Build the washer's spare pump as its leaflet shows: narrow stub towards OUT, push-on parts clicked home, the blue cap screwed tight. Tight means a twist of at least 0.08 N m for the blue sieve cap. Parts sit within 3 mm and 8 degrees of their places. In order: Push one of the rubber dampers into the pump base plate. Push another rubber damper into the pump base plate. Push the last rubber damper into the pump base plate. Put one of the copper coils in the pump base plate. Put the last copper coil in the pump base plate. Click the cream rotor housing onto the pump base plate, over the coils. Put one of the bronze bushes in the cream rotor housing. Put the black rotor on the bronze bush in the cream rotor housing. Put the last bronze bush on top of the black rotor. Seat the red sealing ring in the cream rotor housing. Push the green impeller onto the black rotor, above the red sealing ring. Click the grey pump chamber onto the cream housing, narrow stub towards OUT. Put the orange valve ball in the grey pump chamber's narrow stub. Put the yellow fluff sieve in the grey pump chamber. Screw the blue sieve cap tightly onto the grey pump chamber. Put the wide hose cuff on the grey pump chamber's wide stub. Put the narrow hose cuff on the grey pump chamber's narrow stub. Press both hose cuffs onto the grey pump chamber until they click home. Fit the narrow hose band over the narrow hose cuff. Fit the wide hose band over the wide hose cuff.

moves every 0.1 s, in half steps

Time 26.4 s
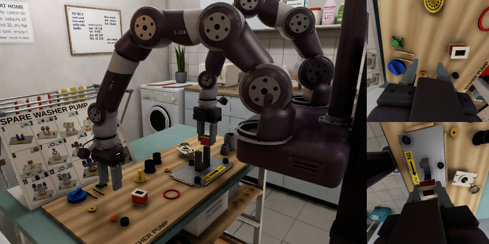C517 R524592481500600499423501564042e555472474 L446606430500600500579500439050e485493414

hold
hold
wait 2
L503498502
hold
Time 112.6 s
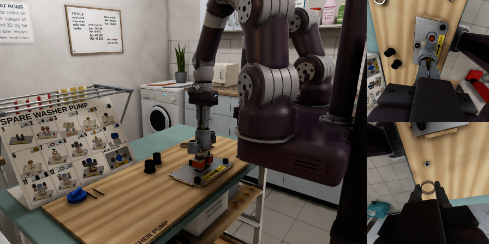C517 R568600512501600499424501564037e574473504 L521576477500600500576500435011e533466431

L501508498
L500502496
hold
L501498498
hold
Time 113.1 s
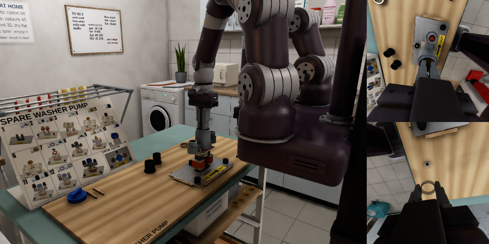C517 R568600512501600499424501564037e574473504 L521577477500600500576500435011e533467432

L501498498500500500540
L501498498500500500540
L499498497500500500540
L499498497500500500527
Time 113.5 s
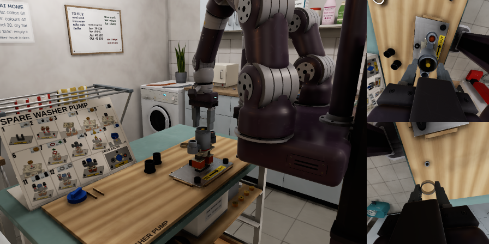C517 R568600512501600499424501564037e574473504 L521577477500600500576500435051e533467432

hold
hold
hold
hold
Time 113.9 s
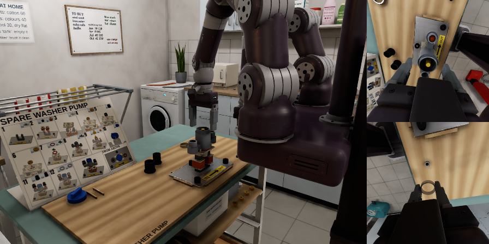C517 R568600512501600499424501564037e574473504 L521577477500600500576500435078e533467432

L496496495500496500500
L474474485500474500500
L447456472500450500500
L428464464500434500500
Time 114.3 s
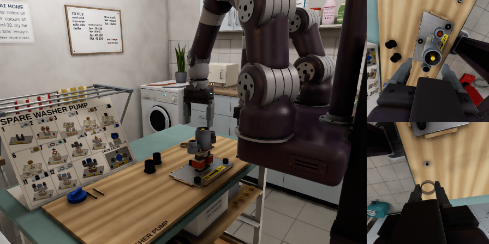C517 R568600512501600499423501564037e574473504 L515572474500600500587500451078e531464428

L421484460500426500500
L419498461499424502500
L418508463499424502500
L420520462499424502500
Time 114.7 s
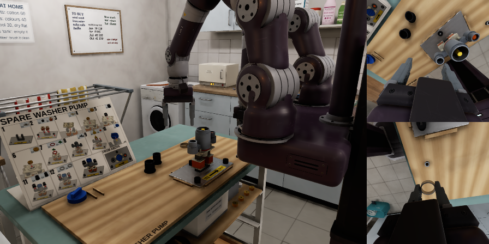C517 R568600512501600499424501564037e574473504 L497571467501600500600499506078e523464425

L419528461499424502500
L419532461499424502500
L419532461499424502500
L419534461499424502500
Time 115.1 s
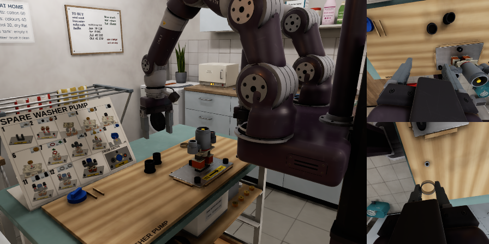C517 R568600512501600499424501564037e574473504 L479578459501600500580499560078e512470424

L419534461499424502500
L417536460499422502500
L419536461499424502500
L419538461499424502500
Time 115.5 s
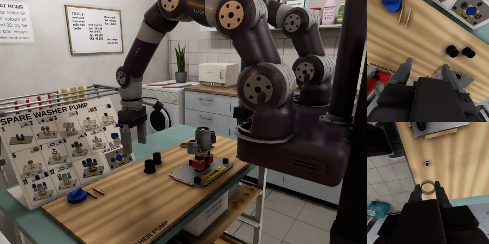C517 R568600512501600499423501564037e574473504 L460586452501600500534500594078e499478423

L419540461498424503500
L419540461498424503500
L420540462501424503500
L419540464501424503500
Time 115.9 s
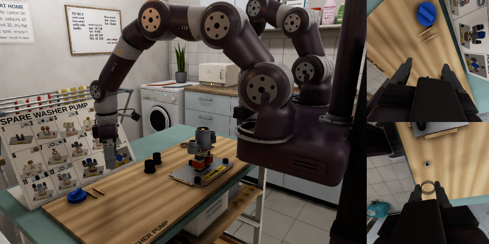C517 R568600512501600499423501564037e574473504 L442595444501600499476501597078e487490420

L419540464499424502500
L420542462499424502500
L424542464501428503500
L434536470500438504500
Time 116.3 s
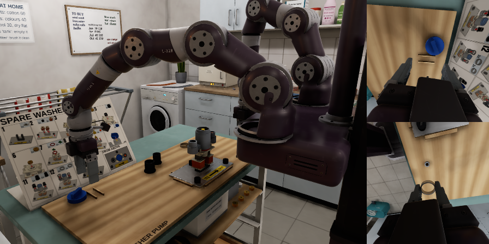C517 R567600512501600499424501564037e574473504 L424604437501600499428501569078e476506416

L449526476498452503500
L474514485501472503500
hold
hold
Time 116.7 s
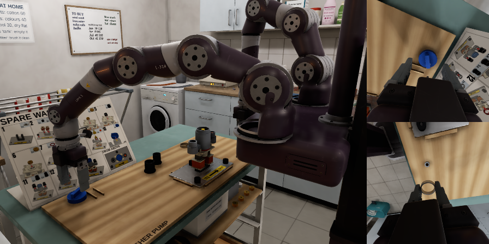C517 R567600512501600499424501564037e574473504 L417608434501600500414501550078e473514414

hold
hold
hold
L502514501
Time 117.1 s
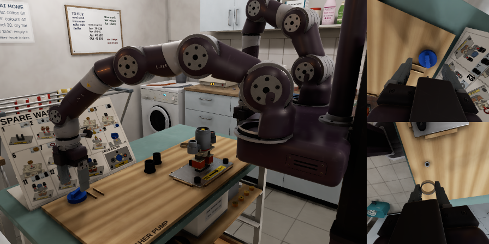C517 R568600512501600499424501564037e574473504 L417608434500600500414500550078e473514414

L502532501
L503538499
L503534499
L503526499
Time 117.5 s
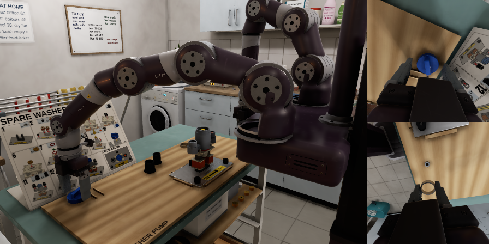C517 R567600512501600499424501564037e574473504 L417617434500600499414501550078e472521414

L502516501
L503508499
L503500499
hold
hold
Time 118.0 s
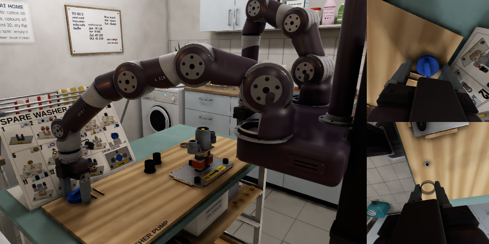C517 R568600512501600499424501564037e574473504 L417618434500600500414500550078e472523414

hold
hold
L503498499500500500471
hold
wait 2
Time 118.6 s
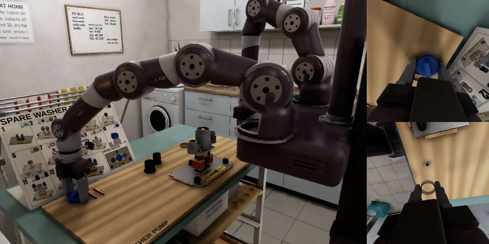C517 R568600512501600499424501564037e574473504 L417618434500600500414500550057e472523414

L502486501
L502464501500500500491
L521450507500498500500
L556448523498492499500
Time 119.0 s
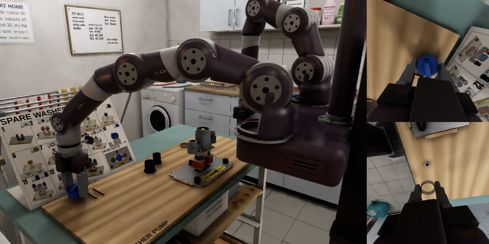C517 R567600512501600499424501564037e574473504 L419612435500600500413500550057e473516415

L582448535498488499500
L589446537498488499500
L589448537499488497500
L589450537501488498500
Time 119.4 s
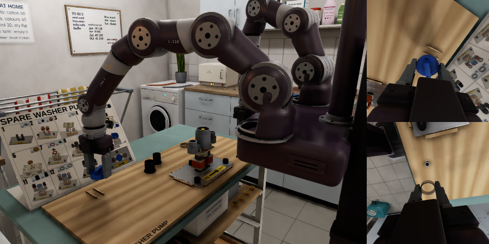C517 R568600512501600499424501564037e574473504 L437601442499600499409500542057e483497420

L588450536501488498500
L588450536499488497500
L589452537499488497500
L589454537499488497500
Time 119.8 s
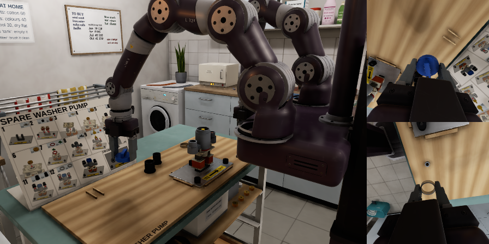C517 R568600512501600499424501564037e574473505 L456591450499600499406499534057e496482423

L589454537499488497500
L591454538501488498500
L591456538502488497500
L591458538500488496500
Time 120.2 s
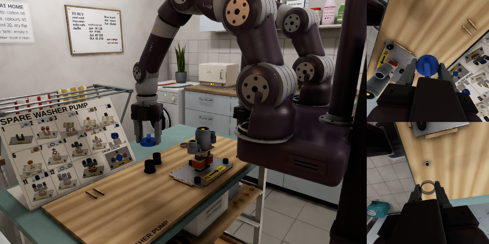C517 R568600512501600499424501564037e574473505 L476581458499600500403499525057e509472425

L589458537499488497500
L591458538501488498500
L591460538501488498500
L591462538499488497500
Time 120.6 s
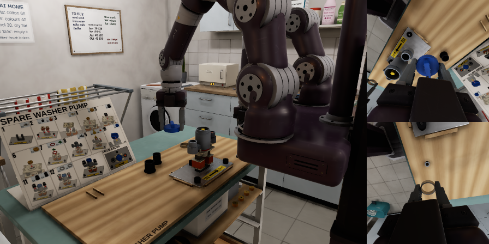C517 R568600512501600499424501564037e574473505 L495572466499600500401499516057e522465425

L591478538499488497500
L593502539501488498500
L585516537501488498500
L570520530501490498500
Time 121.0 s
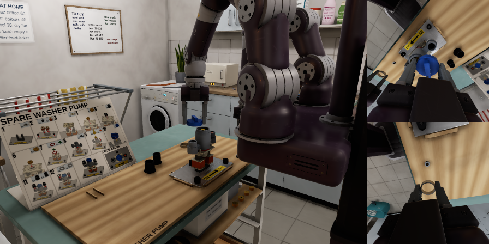C517 R568600512501600499424501564037e574473505 L515571474499600499400499507057e531464429

L547516518501494498500
L520508505
hold
L501498498
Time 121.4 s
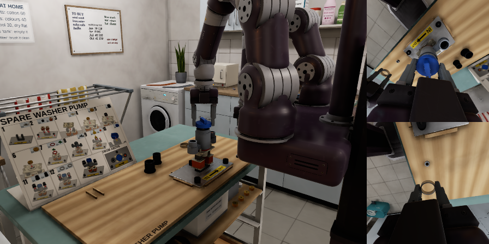C517 R568600512501600499423501564037e574473504 L521574477499600499400500504057e534465431

hold
L500502500
L499510497
L498514496
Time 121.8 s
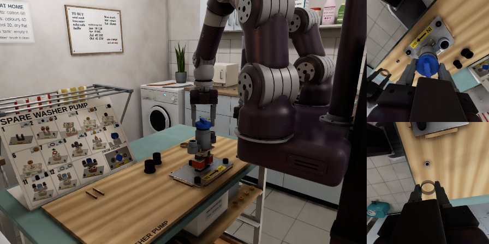C517 R568600512501600499424501564037e574473504 L521575477500600499400500504057e533466432

L499512497
L501506498
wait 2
L501500498
L501496498
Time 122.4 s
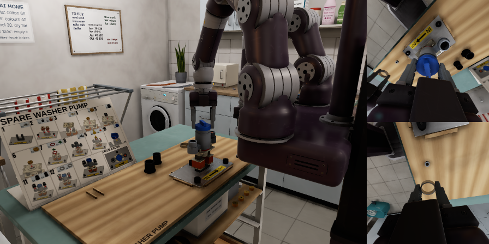C517 R568600512501600499424501564037e574473505 L521576477500600499400500504057e533467432

L502496497
hold
L500500496
L499502497
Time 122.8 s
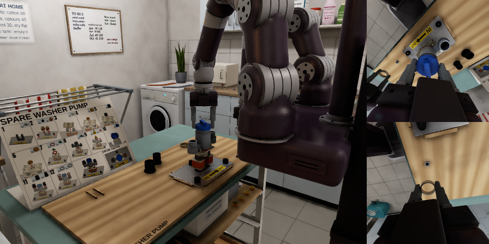C517 R568600512501600499424501564037e574473504 L521576476500600499400500504057e533467432

L501502498
L501502498
hold
hold
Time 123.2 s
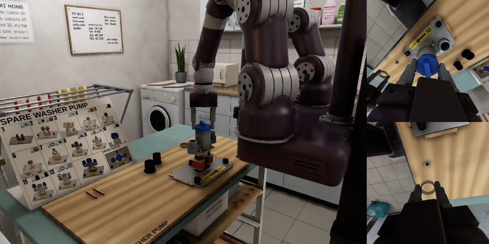C517 R568600512501600499424501564037e574473504 L521577476500600499400500504057e533467433

hold
L501500498500500500508
L501504498500506500500
L500504500500544500500
L500502500500586500500
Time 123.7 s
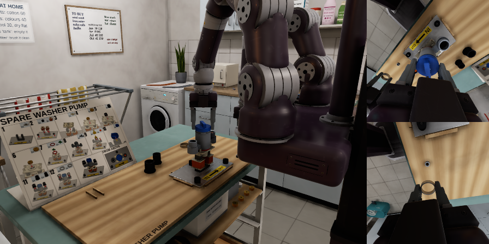C517 R568600512501600499424501564037e574473505 L521577476500600499402500518057e533467433

L500502500503604499500
L500502500503606499500
L500502500500606500500
L500502500500608500500
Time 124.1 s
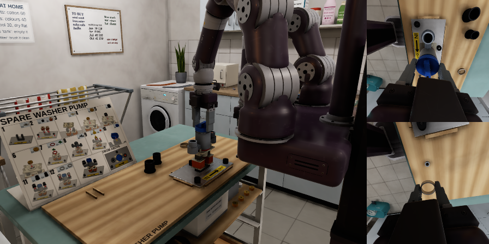C517 R568600512501600499424501564037e574473505 L521577477500600499444500583057e533467433

L502502501502608501500
L502502501502606501500
L502502501502606501500
L502502501500606500500
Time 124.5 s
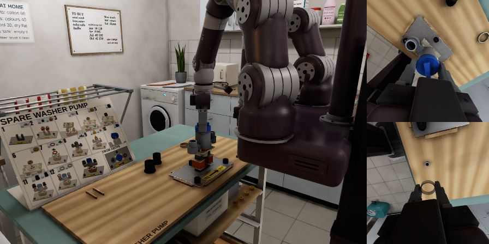C517 R568600512501600499424501564037e574473505 L521577477499600500523500597057e533467433

L502502501500606500500
L502502501503608499500
L502502501503608499500
L502502501500606500500
